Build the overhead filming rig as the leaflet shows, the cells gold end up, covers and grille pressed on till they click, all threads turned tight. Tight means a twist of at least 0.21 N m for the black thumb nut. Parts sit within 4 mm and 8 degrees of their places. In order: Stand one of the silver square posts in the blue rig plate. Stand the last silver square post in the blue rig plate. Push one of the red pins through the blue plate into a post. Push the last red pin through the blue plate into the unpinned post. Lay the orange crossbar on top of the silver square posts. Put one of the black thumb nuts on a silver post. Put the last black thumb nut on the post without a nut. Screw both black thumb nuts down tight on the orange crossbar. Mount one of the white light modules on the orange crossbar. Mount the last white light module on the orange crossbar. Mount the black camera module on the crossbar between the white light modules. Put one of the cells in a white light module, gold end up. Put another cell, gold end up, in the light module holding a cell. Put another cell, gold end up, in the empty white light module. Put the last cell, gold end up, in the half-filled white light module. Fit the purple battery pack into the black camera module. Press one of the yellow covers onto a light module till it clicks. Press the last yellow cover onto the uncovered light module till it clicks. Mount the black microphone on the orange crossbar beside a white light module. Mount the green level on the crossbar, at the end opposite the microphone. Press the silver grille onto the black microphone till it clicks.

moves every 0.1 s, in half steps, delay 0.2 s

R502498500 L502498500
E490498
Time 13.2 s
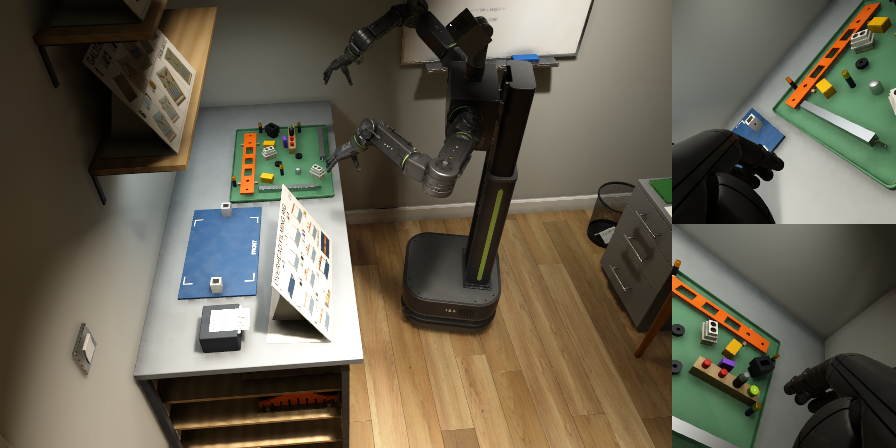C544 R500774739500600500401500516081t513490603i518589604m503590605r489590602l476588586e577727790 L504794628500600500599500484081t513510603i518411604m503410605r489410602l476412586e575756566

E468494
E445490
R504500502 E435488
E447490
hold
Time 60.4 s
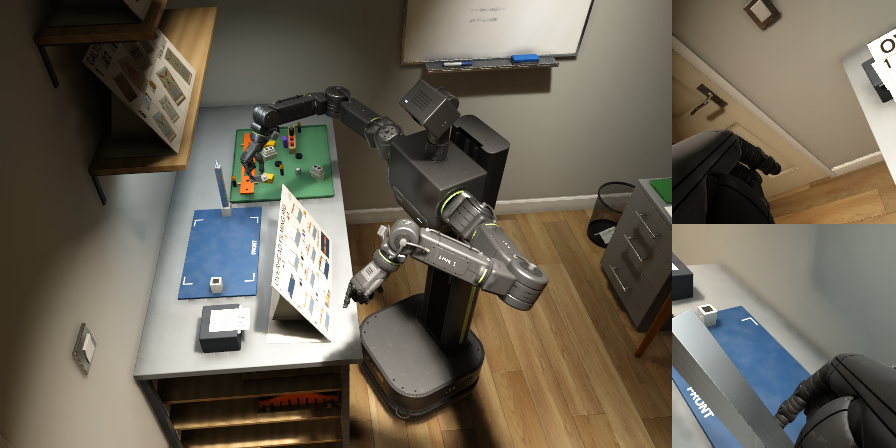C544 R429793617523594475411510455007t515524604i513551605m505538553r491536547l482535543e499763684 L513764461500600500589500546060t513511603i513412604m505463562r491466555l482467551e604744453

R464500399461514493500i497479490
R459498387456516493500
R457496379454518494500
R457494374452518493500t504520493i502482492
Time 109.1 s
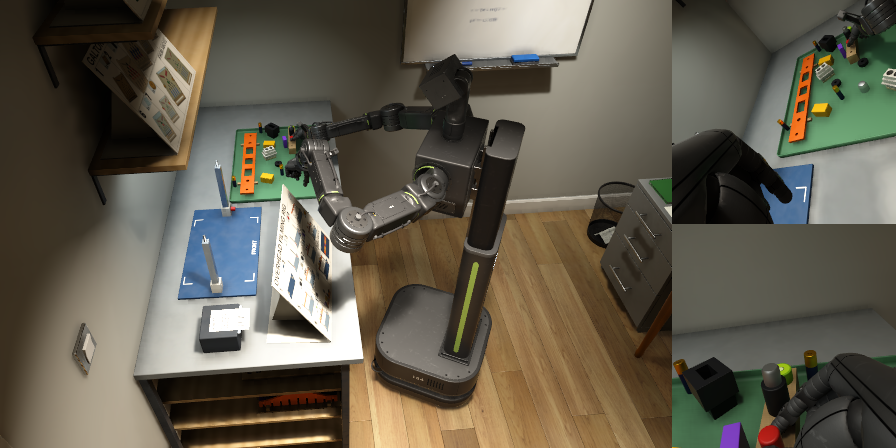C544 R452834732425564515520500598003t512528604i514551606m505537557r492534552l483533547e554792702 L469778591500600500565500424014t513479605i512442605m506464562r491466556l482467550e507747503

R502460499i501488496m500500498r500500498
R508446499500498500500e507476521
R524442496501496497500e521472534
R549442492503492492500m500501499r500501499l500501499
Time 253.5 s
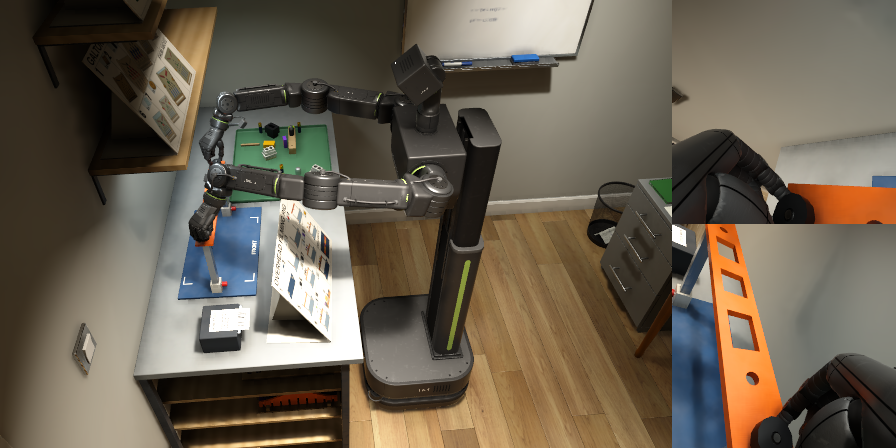C544 R395782624501600500432501426013t512521604i513556605m506537560r492534553l482533548e482741658 L400782535500600500572500569013t515479604i512443605m506463559r492466553l483467548e489731524

R506498498500582502500m500500497r500500498l501500498 L506498498502582500500
R504498498498580502500t506522493r500500498l500500498 L504498500502582502500t497480493i503522492m500500497r500500498l500500498
R502498500498566502500m500500497r500500498e501462482 L502498498502568502500
R502498500498550502500 L502498496502550502500
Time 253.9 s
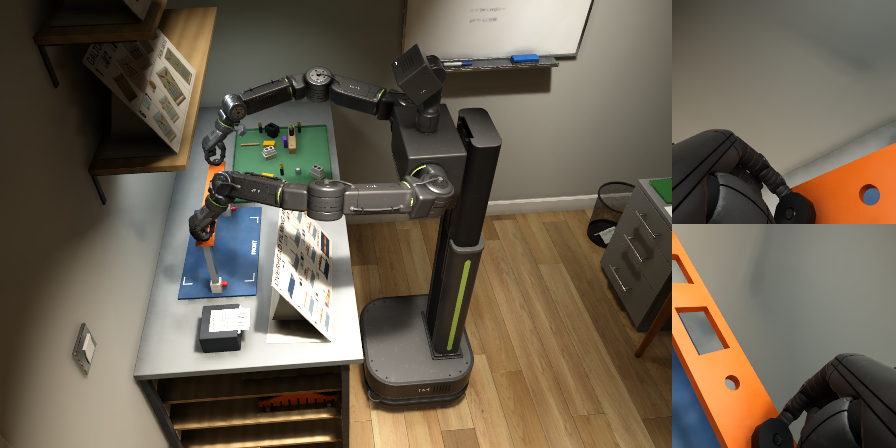C544 R396782624501600501408501461012t510521604i513555605m506537557r492533551l483533546e485734665 L400782535501600499594500533012t517478604i514443605m506463555r492466550l483467545e492729513

R504496498500538500500t507522493i504480493m500500498r500501498l500500498 L504498496502536500500t494481494m500499499r499499498l500499499
R504496500500532500500 L504498496500530500500e501510492
R504496500500528500500 L504498496500528500500t492481494m500499499
R504498498500528500500t508522493m500501499r499501499l500501499 L504498496500528500500
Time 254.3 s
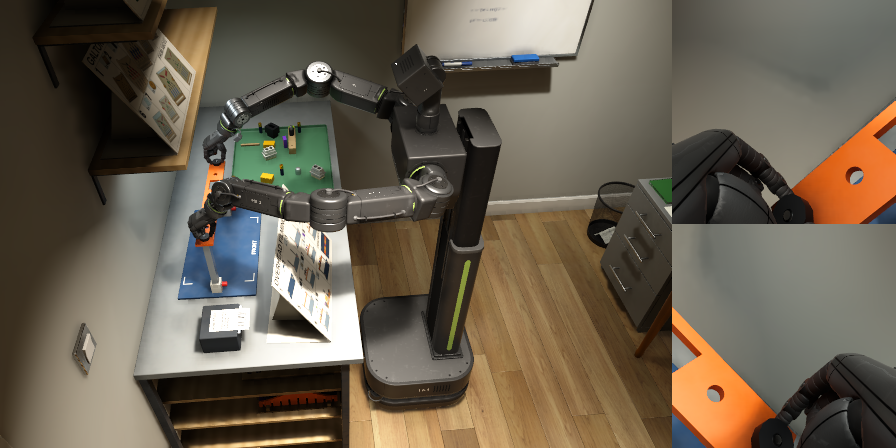C544 R396782624500600500401500488012t509521604i515555605m506537554r492534549l482533544e485729664 L400782535500600500600500505011t519477604i514444605m506463553r492466548l482467544e494732506

R504498496502528500500 L504498494500528500500
R504498496502528500500t510522493 L504498494500528500500t490481493i502522492r500499499l500499499
R504498496502528500500 L504498494500528500500
R504498498500496500500t512522493i499480492r500501499l500501500 L504498496500496500500
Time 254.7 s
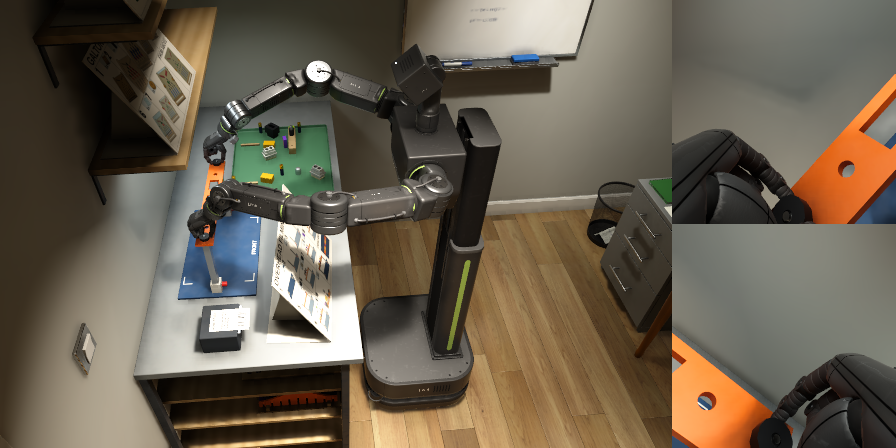C544 R396782625500600500400500503012t508521604i517555605m506538553r491535548l482534543e485727661 L400782535500600500600500490011t519477604i514444605m506462553r491465548l482466544e494733504

R504498498
Rt513523493 L504498498t488481493i504523491r500499500
Rt513523492i503481493
hold
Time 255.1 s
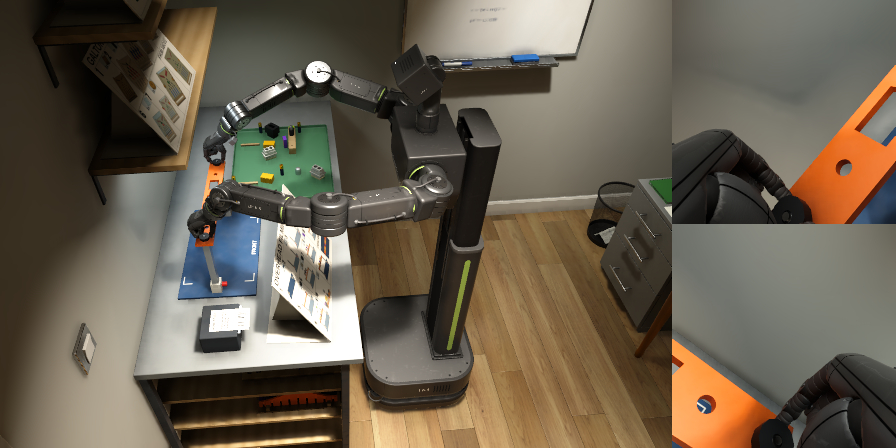C544 R396782624500600500400500504013t509521604i513555605m506538553r491536547l482535543e485726661 L400782535500600500599500489011t519477604i512444605m506462553r491465547l482465543e494734504

R504498496500504500500t511527490i504478492 L504498494500502500500t490478491i505526489
R504498496500516502500t510531487i504475489 L505498492500514500500t490474489i505529486
R502498496500528502500i503473488 L503498490502526500500i505530486
R502496494502538502500t510530487i503472487 L503498488502538500500
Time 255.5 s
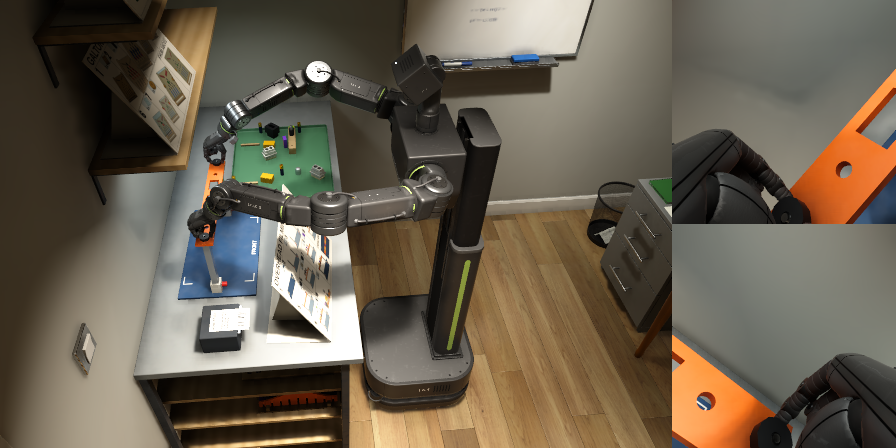C544 R396782625501600500400501504013t512521604i515556605m506538553r491536547l482535543e485727661 L400782535500600499599500490011t517476604i512444605m506462553r492464547l482465543e494733504

R502496494502540502500t511530487 L503498488502540500500
R502496496502532502500 L505498488500530500500
Rt513530487i503473488 L505498490500518500500t489473488
L505498490
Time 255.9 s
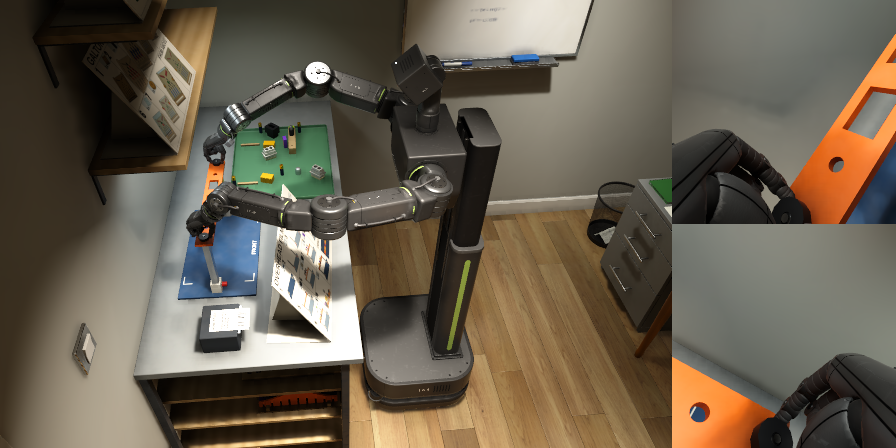C544 R395782625500600500402500522012t510522604i514555605m506538553r491536547l482535543e484726658 L400782535500600500596500472011t518477604i514444605m506462553r492464547l482465543e494736504

R504498496500504500500
Rt515530487
hold
L504498496500500500500
Lt487474488
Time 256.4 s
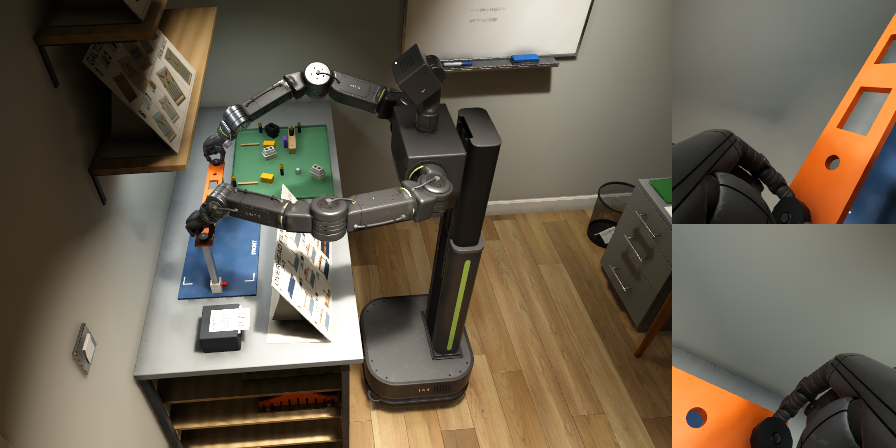C544 R395782625499600500404499527012t510522604i516556605m506538553r491536547l482535543e484725656 L400782535500600500594500467011t518476604i514444605m506462553r492464547l482465543e494737504

hold
R504498496t515530487i502472487 Lt492474488i502523488
Lt495474489i501520490
hold
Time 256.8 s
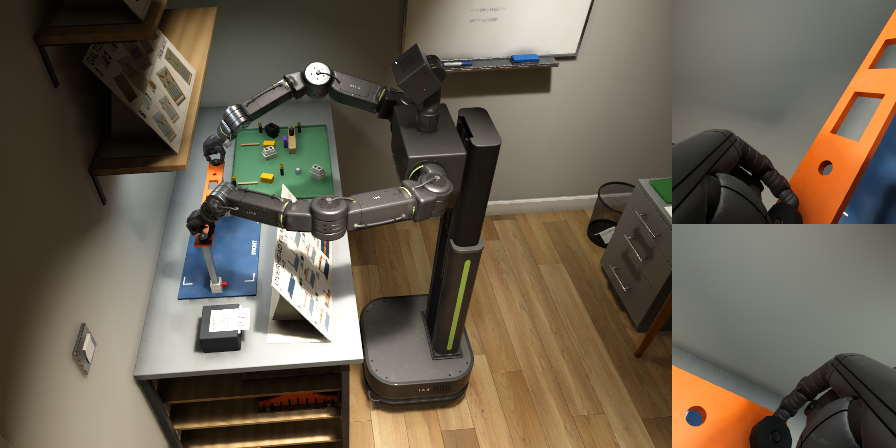C544 R395782625499600500404499527012t511522604i516556605m506538553r491536547l482535543e484726656 L400782537500600500594501467006t511475603i515450604m506462553r492464547l482465543e494737504

R504498496500506500500 L501498482t497487496i501511496
R504498494500514498500t516530486 L501498480500498500500t500500499i499500500
R504498494500520498500 L501498480500496500500t499501500i499500500
R505498492500526498500 Lt498501499i499500499
R504498494502522500500 L503500484500492500500t497501499i499500499
R504498494502516500500 L503500486500492498500t498501499i500500499
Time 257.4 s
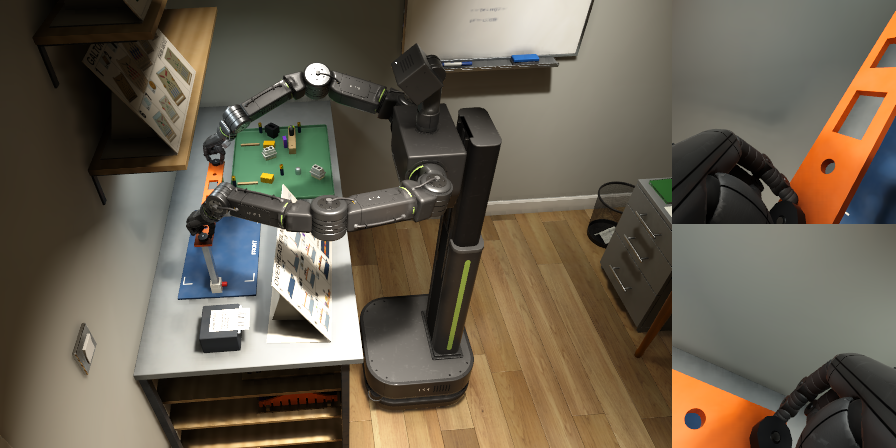C544 R395782625500600499405500531012t511522604i515556605m506538553r491536547l482535543e484726655 L400782536499600500594501467010t514478604i516448605m506462553r492464547l482465543e494737504

L503500488500492498500t499508500i499492500m500501504r500502502l500500502
Lt500510501i498489501m500500505r500502503l500501502
Lt501507501i498489501m500500505r500501505l500502505
Lt501502501i497495501m500500505r500501504l500501503
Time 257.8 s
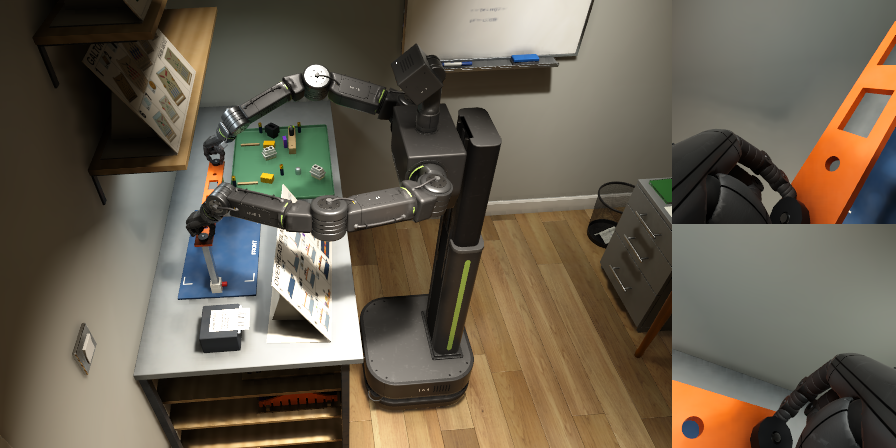C544 R396782625500600500408500539012t511522604i515556605m506538553r491536547l482535543e483726653 L400782535500600500595500470016t512481603i516442605m506463554r492464548l482465543e494737503

Li498500500r500500502
Lm500501503r500500502l501500501
Ll501500501
Li500501500r500500502l500500501
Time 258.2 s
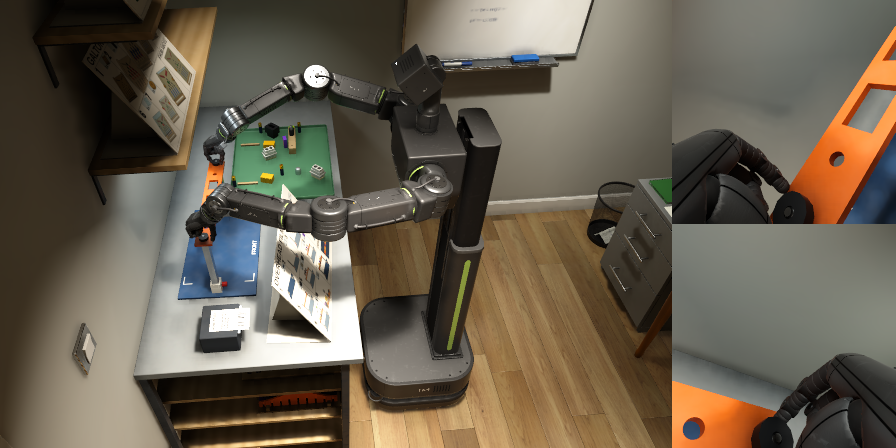C544 R395782624500600500408500540012t511522604i515556605m506538553r491536547l482535543e483726653 L400782534500600500596500471027t512488605i513433606m506463560r492466552l481467547e494737504

Lr500500502l500500501
Ll500500501
Ll500500501
L504498498
Ll501500501
hold
hold
R504498498500500500500
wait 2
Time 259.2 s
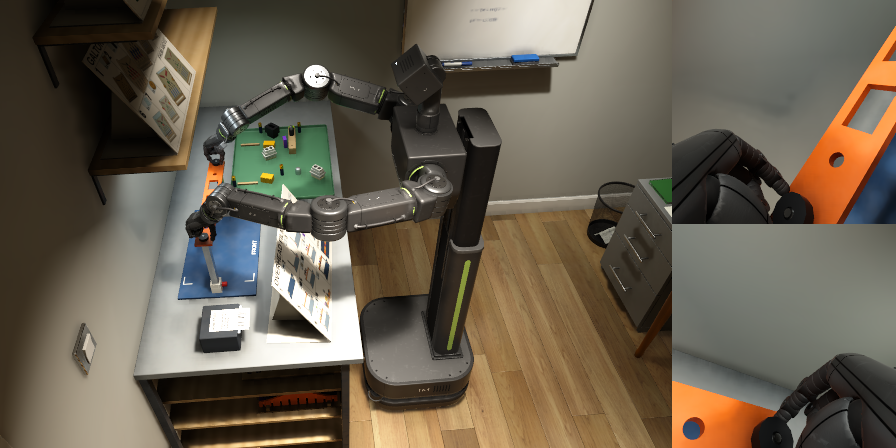C544 R396782624500600500408500540012t511522604i515556605m506538553r491536547l482535543e483726653 L400782534500600500596500471026t512487605i513435606m506464562r492466555l483467550e494737504

hold
R502498494500504500500t512528489i503473488 L504484500t500501500i500499500
R502498494500506500500t507513497i500488497 L504468500
Rt501500500i501500500 L510452503500506502500
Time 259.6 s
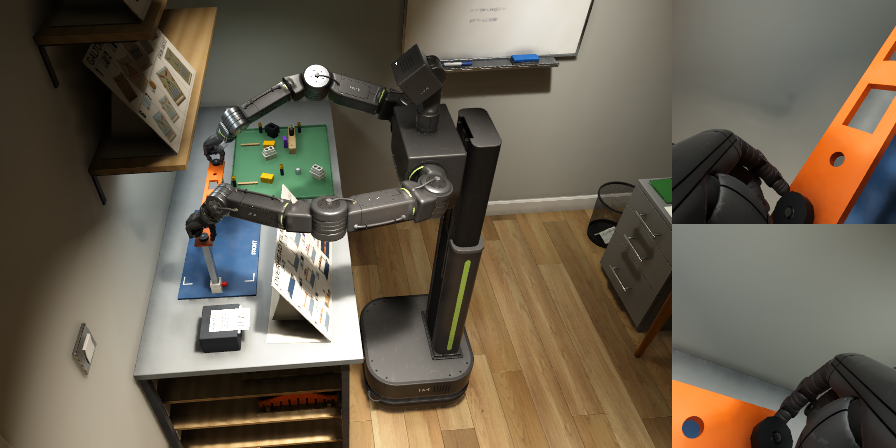C544 R396782625500600500408500539012t512522604i515556605m506538553r491536547l482535543e483726653 L400782534500600500596500471026t512487605i513435606m506464562r492466555l483467550e494737504

R504498494500502500500t501499500i501501500 L519446509500514502500i500499500
R504496496t502499500i501501500 L548458528500532500500
R504494498t501498500i500501500 L575474544500548500500
R504480500t501497500i500503500 L596494557498560500500e530500446
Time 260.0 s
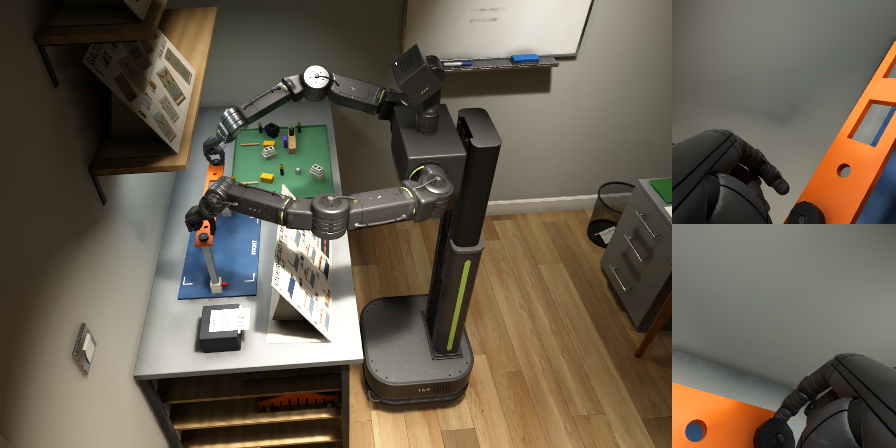C544 R395782624501600500409500540016t510520604i515559606m506538553r491536547l482535543e483726652 L401775535500600500594500467027t512488605i513433605m506464562r492466555l483467550e494735503

R506464500t501496500i499504500m500499502r500500501l500500501 L604508562500562500500e526508450
R514450501t501492500i499509500m500500505r500497503l500498504 L598514559500558498500e521514461
R524440502502496500500t501488500i499513500m500500505r500498505l500499503 L586514553500552498500e514516473
R546430499504488502500t501488500i499513500m499500505r500499503l501499504 L569510543500542498500
